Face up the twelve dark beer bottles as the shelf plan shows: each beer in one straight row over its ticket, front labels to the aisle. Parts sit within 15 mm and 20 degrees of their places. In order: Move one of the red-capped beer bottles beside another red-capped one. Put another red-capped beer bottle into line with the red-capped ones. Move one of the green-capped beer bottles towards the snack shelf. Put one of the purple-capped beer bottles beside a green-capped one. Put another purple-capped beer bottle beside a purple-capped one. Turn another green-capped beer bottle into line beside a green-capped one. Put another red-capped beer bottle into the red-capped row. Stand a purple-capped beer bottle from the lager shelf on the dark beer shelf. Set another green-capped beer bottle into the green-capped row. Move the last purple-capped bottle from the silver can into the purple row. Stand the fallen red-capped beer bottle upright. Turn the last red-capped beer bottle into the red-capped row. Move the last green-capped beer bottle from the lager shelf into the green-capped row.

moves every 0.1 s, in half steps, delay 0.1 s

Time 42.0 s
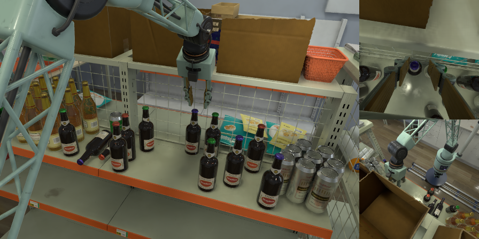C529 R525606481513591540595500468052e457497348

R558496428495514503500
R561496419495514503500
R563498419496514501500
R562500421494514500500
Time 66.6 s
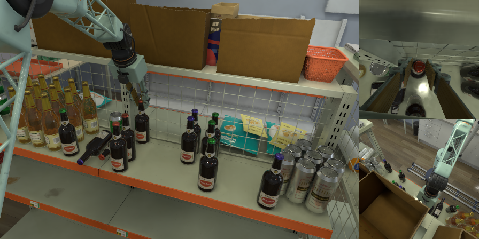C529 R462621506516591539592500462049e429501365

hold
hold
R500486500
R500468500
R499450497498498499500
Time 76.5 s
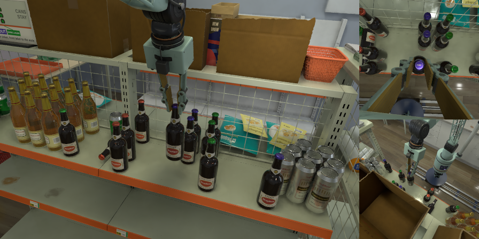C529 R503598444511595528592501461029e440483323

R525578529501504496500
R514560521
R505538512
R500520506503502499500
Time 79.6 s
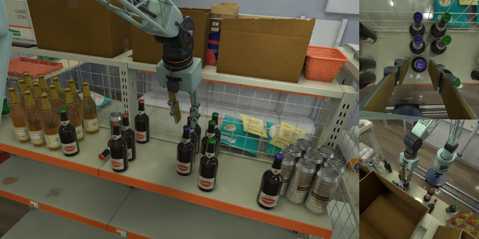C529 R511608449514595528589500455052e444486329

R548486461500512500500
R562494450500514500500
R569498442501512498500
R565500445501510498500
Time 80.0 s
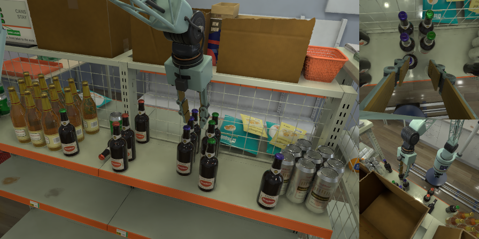C529 R519605442516595527586500449052e446485325

R557502453501510498500
R542506465498508499500
R529508475
R514506488499502497500
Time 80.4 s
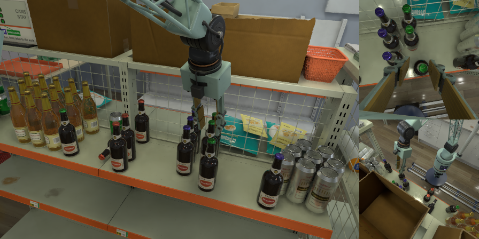C529 R532606431517595527583501444052e449484321

R504502495499502497500
hold
hold
R499520502
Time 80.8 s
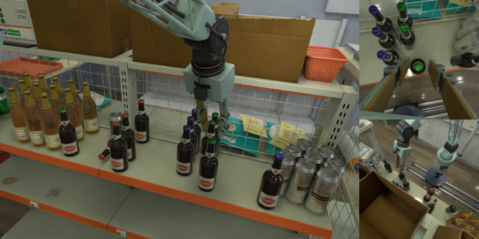C529 R533606430518595527582500443052e449484321

R499542502
R501558503
R500556500
R500544500
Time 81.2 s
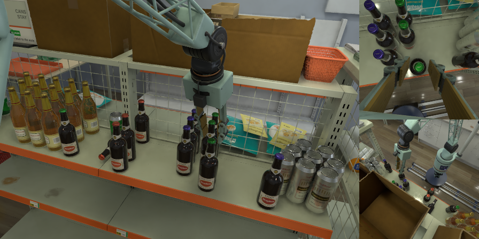C529 R533614430518595526582500443052e451485323

R500532500500500500460
R501516498500500500460
R500508500500500500460
R500502500500500500460
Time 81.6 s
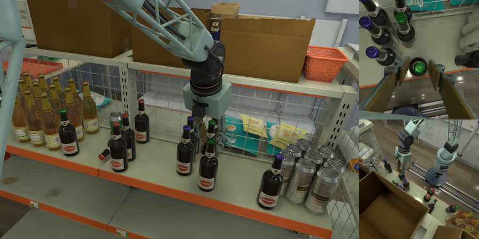C529 R533621430518595527582500443047e453486325

R500502500500500500466
hold
hold
hold
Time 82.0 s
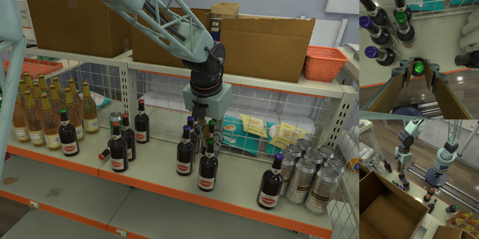C529 R533621430518595527582500443028e453486325

hold
R498490506
R496482513
R495474524
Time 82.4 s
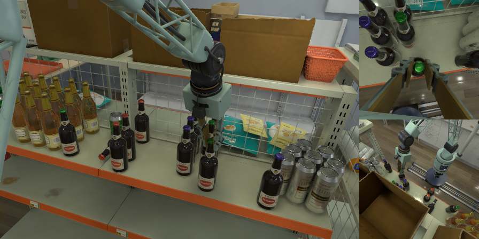C529 R533621431518595527582500443028e453486326

R495476530501502498500
R495478530503504499500
R492484531503504499500
R493490529502504501500
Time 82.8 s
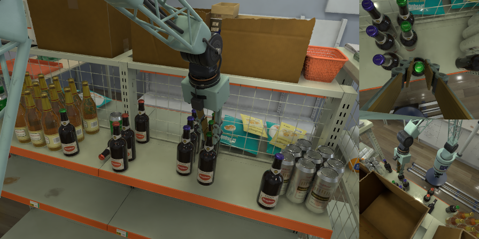C529 R532617436519595525581499442028e452487328

R494498532502504501500
R497502524502504501500
R495504517
R497502510501502498500
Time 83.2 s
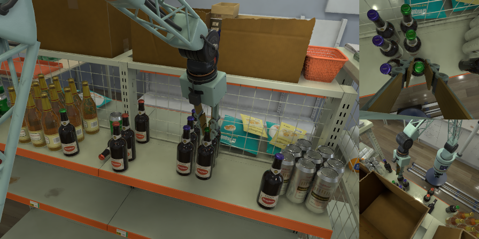C529 R531617443519595525579500439028e453489333

hold
R499496497500500500500
R501496498
hold
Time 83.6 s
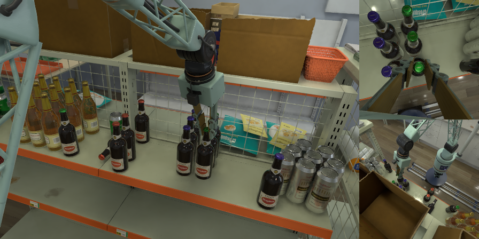C529 R530618443520595525579499439028e453489333

hold
hold
hold
hold
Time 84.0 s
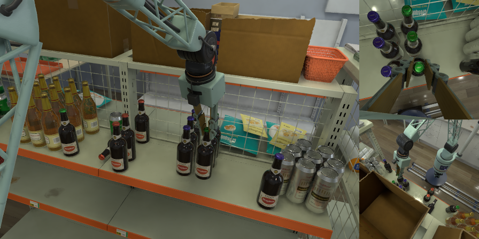C529 R531618443520595525579499439028e453489333

hold
R500500500
R501504504
R500506506
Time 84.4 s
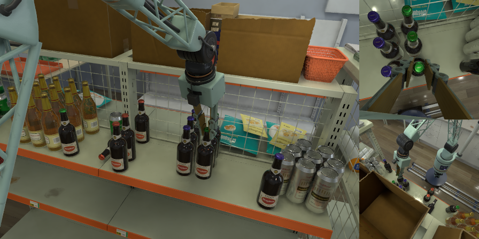C529 R531618443520595525579500439028e453489333

R500504506
R501502504
R503502505
R501504503
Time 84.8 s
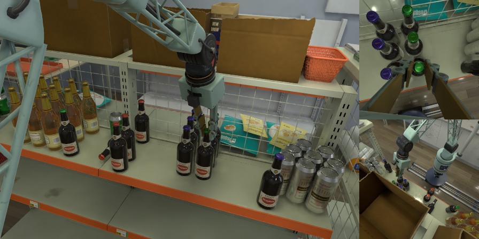C529 R531620445520595525579500439028e454490335

R502506501500500500523
R500504500
hold
hold
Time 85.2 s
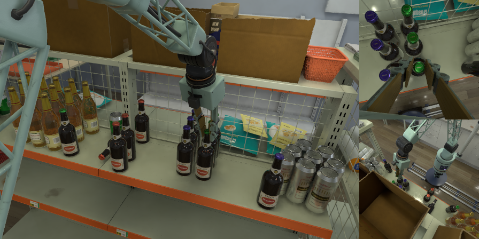C529 R531621445520595526579500439044e454490335

hold
hold
hold
hold
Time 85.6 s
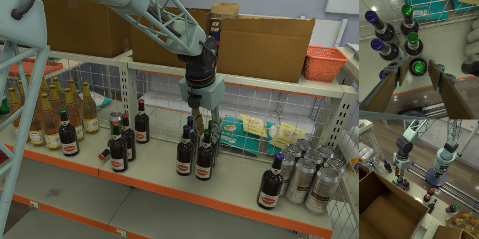C529 R531621445520595525579500439051e454490336

R500486500
R500468500
R501448498
R503442499
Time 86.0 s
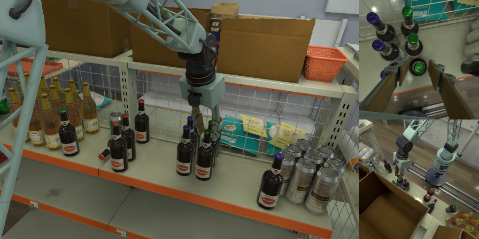C529 R531617445520595525579500439051e453489334

R511448493
R525462487
R541476475500502500500
R556484467
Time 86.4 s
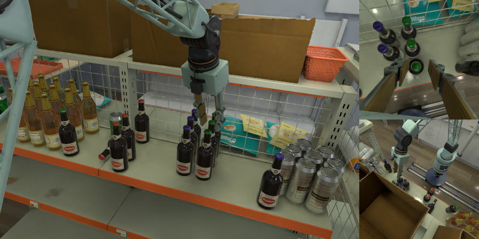C529 R533608444520595525579499439051e452488331

R570490457500502500500
R583496450
R588498448500502500500
R591498445
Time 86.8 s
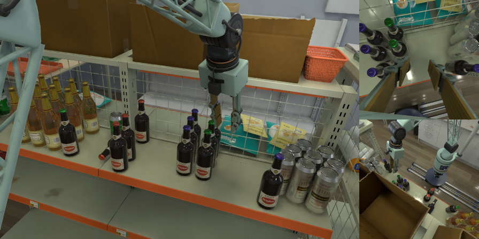C529 R549605434520595526579500438051e460489327

R590500446
R590502446499504497500
R588500446
R586498447
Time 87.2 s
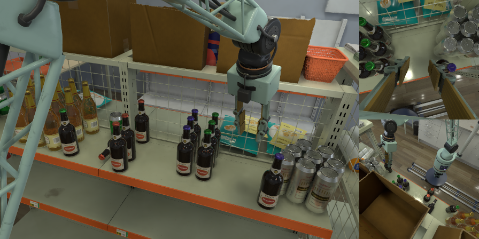C529 R567605423520595526578501437051e468491324

R578502453499502497500
R564506463
R547508471
R534506479
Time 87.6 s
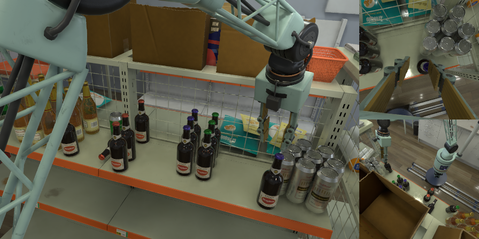C529 R582606413520595525577501437051e476493323

R518506489499502497500
hold
hold
hold
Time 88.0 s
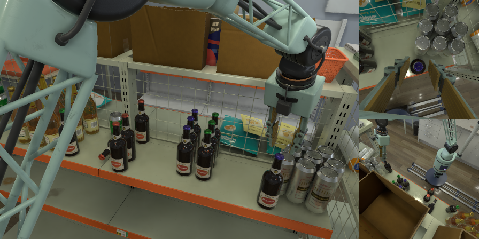C529 R585607411520595525577500436051e477494323

R500520500
R500540500
R502556501
R500554500
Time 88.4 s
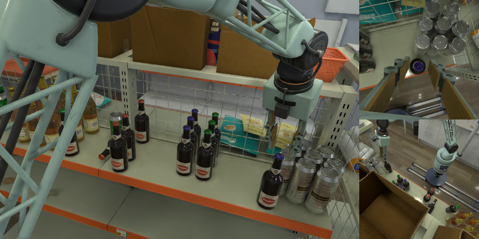C529 R585612411521595525577500436051e478495324

R500544500
R498532499500500500460
R498518499500500500460
R500508500500500500460
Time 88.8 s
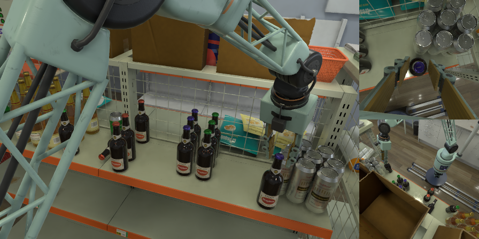C529 R585620411521595525577500436051e480496325

R500504500
R500502500500500500460
hold
R500500500
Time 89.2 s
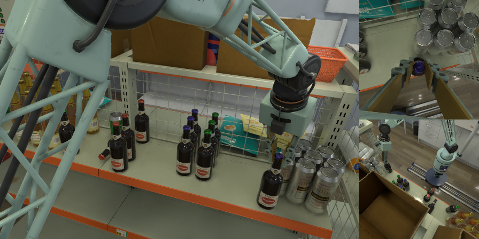C529 R585621411521595525577500436029e480496325

hold
hold
R492490500
R484476499
R471448499
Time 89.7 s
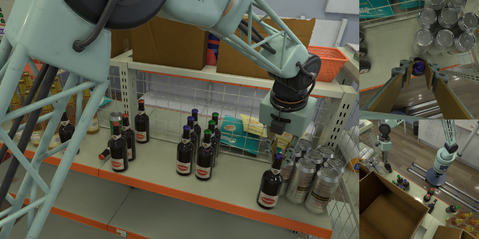C529 R584621411521595525577500436028e479495325

R460424500
R449404503
R441400507
R432402508
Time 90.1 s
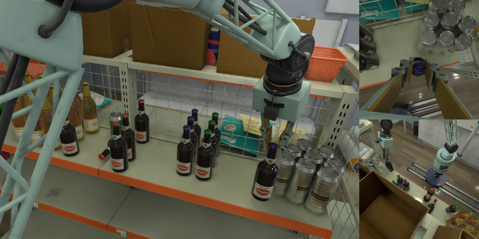C529 R577608411521595524577500436028e471491321

R424412510
R418428514502502501500
R417442516
R420458521
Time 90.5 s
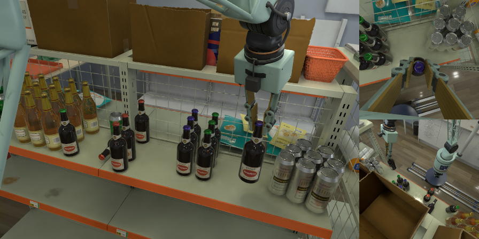C529 R562591414522595524576499435028e458485316

R420468521
R419480523
R419486523
R421490525
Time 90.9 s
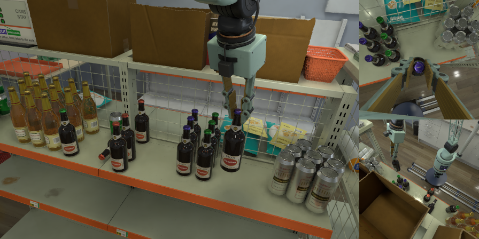C529 R546585418522594524576499435028e448482313

R421492524499500502500
R421494524
R421496525
R421514524
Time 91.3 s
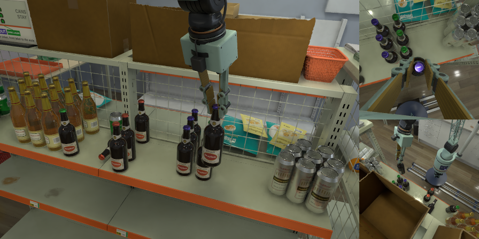C529 R530584424523594524575498434028e441480311

R423538526501500504500
R430564522
R438584518
R449598515499500504500
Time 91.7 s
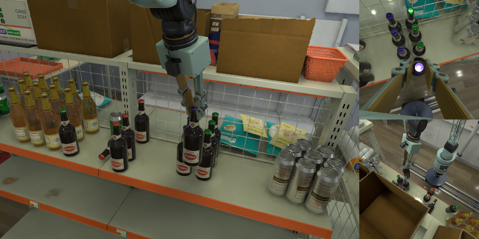C529 R515592429523594524575499434028e436479312

R457594512
R468580507
R478562504
R487536500
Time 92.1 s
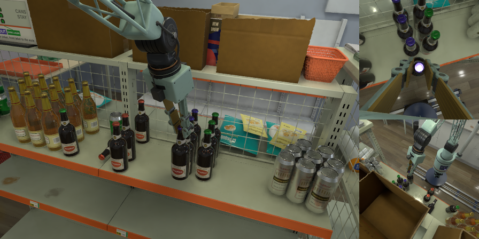C529 R506612432523594525575499434028e436481317

R496520501499502502500
hold
R500500500500500500500
hold
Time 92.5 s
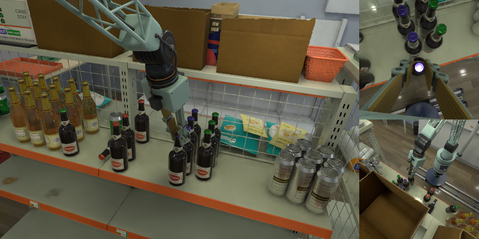C529 R504618433522595524574500433028e437482320

hold
R500498500
R501502503
R503506505
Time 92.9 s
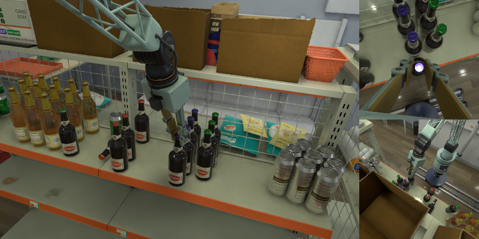C529 R504618433522595524575500434028e437482320

R500506506
R501504504
R501502504
R501502503
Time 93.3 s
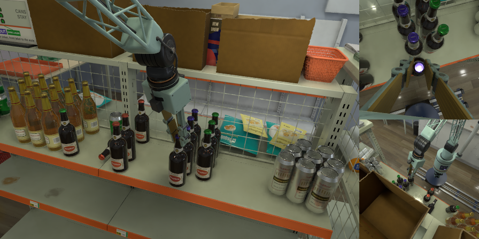C529 R505620434522595524575500434028e438482322

R499506502500500500523
hold
R498502499
hold
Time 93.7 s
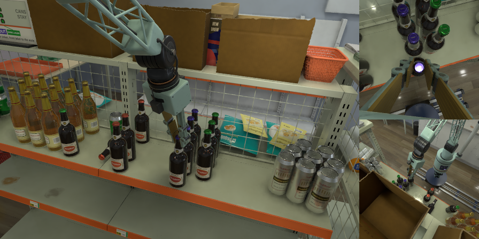C529 R505621435522595524575500434031e439483323

hold
hold
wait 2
R501484498
R500466500
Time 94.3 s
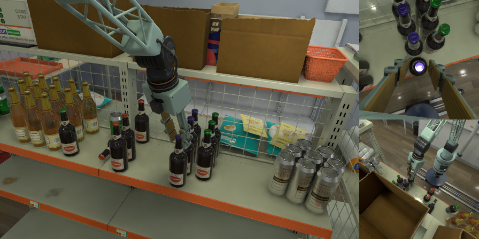C529 R505621434522595524575500434052e439483323

R500442500
R497436501500498500500
R486454498500496500500
R471482497500494500500
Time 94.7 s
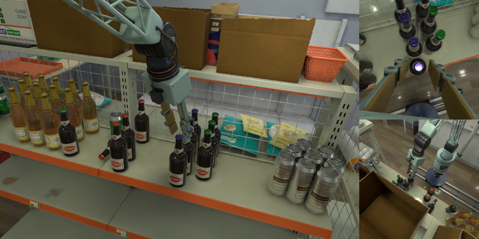C529 R504610434522594524575500434052e436481318

R452500500501494498500
R435500501503494499500
R414500500503492499500
R402502505502492501500
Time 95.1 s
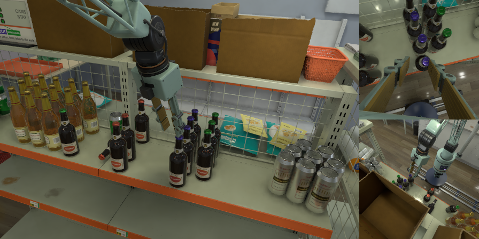C529 R493609434522594526578499437052e430479314

R394500511500492500500
R395498515500492500500
R395502520501492503500
R396500524501492503500
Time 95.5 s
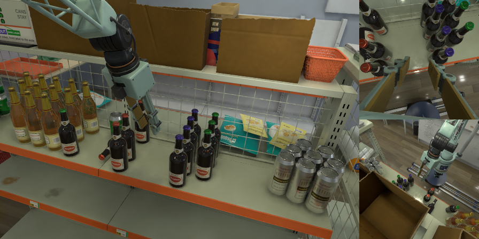C529 R472609437523593528581498442052e424478311

R399500529501490503500
R397502533501490504500
R399502533501490504500
R400500540503492503500
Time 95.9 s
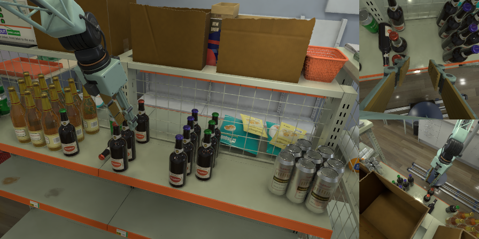C529 R452609443522593530584498446052e419478314

R402504545503492503500
R407508548503490503500
R421512546501490503500
R435518540503490503500
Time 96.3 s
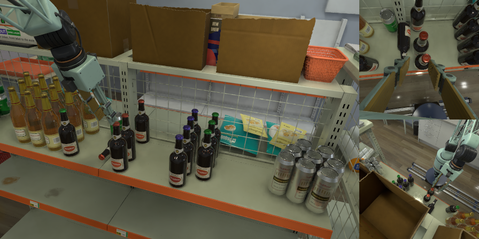C529 R434610451521592532587498450052e415479318

R452554533503490503500
R467594525503490503500
R483618515503492503500
R494616505503492503494
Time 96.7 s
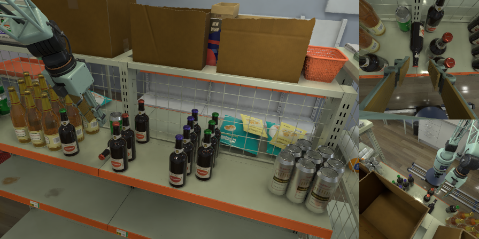C529 R424620459519592534589498455052e412482328

R501604498504492501500
R503592499504494501500
R503568499502496501500
R503544499501496503500
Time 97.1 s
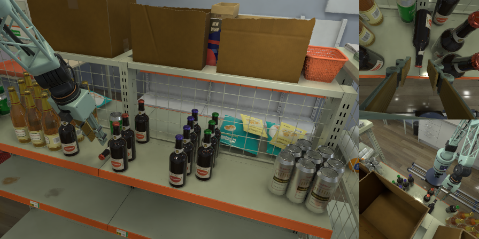C529 R423643459517592536592499460046e412488342

R503522499
hold
R501502498500500500500
hold
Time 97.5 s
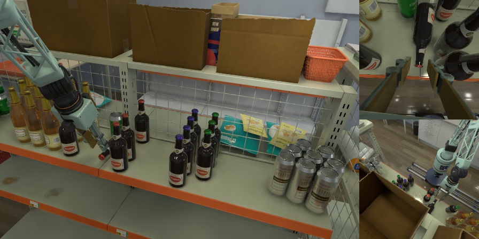C529 R423648459516591537592500461046e412488343

hold
R501524503
R503548505
R504570508
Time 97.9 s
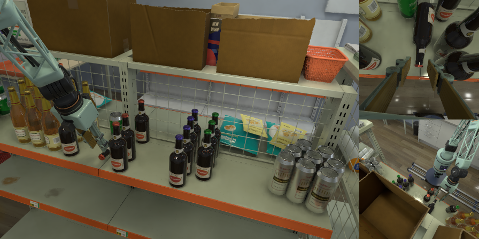C529 R423649459516591537592500461046e412488344

R505566506
R502552501
R500538500500498500460
R499520497500498500460
